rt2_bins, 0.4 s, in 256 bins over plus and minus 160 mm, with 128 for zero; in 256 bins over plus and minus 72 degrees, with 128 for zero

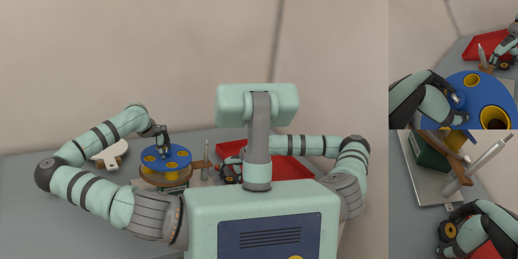R 531 -88 17, 0 1 -100, 77 64 1, 49, tips 12 9 104, 20 70 105, 5 70 105. L 531 145 145, -13 -28 -95, -91 42 0, 24, tips 13 -14 104, 13 -65 105, 5 -36 62. Base. Camera -592 305 812, 87 -19 -45, -19 -98 5

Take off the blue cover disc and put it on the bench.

0 128 128 128 128 128 128 94 129 129 128 128 128 128 128 128 128 128 128 128 128 128 128 250 128 118 127 128 137 127 128 128 127 128 128 128
